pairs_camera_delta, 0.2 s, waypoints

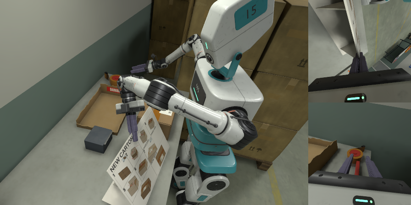R -169 -262 1544, -96 16 24, 9 -62 78, 50. L -89 162 857, 13 99 -3, 86 -13 -50, 3. Base. Camera 911, 10 -78 -62

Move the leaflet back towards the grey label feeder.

R: position x=+0 y=+0 z=+0 | L: position x=+0 y=+3 z=+3 grip=+40 | base forward=+0 left=+0 turn_left=+0.0
